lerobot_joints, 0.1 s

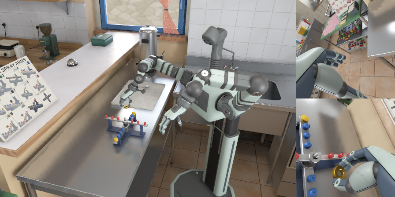R joints 112 60 85 116 80 15 -33, 502 -278 173, -1 0 -100, 100 -7 -1, 23, tips 12 22 104, 20 57 106, 6 57 105, -8 36 46. L joints 167 39 38 103 60 -24 -34, 494 267 354, 0 0 -100, -100 0 0, 81, tips 13 10 103, 18 -89 104, 3 -89 105, -11 -90 102. Torso joints 730. Base. Camera 975 1039 1005, -38 -79 -49, -90 43 0
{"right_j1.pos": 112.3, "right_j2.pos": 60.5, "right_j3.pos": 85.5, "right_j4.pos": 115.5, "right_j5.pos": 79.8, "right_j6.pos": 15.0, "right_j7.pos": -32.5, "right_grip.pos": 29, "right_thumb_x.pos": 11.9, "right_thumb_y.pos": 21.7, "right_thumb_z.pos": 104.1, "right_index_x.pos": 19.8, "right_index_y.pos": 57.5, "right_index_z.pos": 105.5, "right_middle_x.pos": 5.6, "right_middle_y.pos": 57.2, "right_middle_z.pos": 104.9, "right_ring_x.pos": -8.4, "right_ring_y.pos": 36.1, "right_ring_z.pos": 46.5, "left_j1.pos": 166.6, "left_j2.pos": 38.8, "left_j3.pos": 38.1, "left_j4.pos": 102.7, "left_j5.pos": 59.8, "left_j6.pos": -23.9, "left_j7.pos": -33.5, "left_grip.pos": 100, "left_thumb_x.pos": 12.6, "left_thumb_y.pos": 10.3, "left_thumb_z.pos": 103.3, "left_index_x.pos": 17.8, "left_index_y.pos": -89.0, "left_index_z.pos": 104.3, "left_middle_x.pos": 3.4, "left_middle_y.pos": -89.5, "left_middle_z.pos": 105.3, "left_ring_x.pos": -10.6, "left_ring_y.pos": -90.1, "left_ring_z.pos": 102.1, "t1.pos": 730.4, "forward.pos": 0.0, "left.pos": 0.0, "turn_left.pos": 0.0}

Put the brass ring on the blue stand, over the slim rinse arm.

{"right_j1.pos": 115.6, "right_j2.pos": 52.4, "right_j3.pos": 77.5, "right_j4.pos": 111.1, "right_j5.pos": 74.6, "right_j6.pos": 15.2, "right_j7.pos": -29.1, "right_grip.pos": 10, "right_thumb_x.pos": 13.5, "right_thumb_y.pos": 32.0, "right_thumb_z.pos": 101.9, "right_index_x.pos": 18.9, "right_index_y.pos": 51.1, "right_index_z.pos": 104.1, "right_middle_x.pos": 5.5, "right_middle_y.pos": 51.7, "right_middle_z.pos": 103.0, "right_ring_x.pos": -8.3, "right_ring_y.pos": 36.1, "right_ring_z.pos": 46.4, "left_j1.pos": 166.7, "left_j2.pos": 38.8, "left_j3.pos": 38.2, "left_j4.pos": 102.7, "left_j5.pos": 59.8, "left_j6.pos": -24.0, "left_j7.pos": -33.5, "left_grip.pos": 100, "left_thumb_x.pos": 12.6, "left_thumb_y.pos": 10.3, "left_thumb_z.pos": 103.3, "left_index_x.pos": 17.8, "left_index_y.pos": -89.0, "left_index_z.pos": 104.3, "left_middle_x.pos": 3.4, "left_middle_y.pos": -89.5, "left_middle_z.pos": 105.3, "left_ring_x.pos": -10.6, "left_ring_y.pos": -90.1, "left_ring_z.pos": 102.1, "t1.pos": 730.2, "forward.pos": 0.0, "left.pos": 0.0, "turn_left.pos": 0.0}
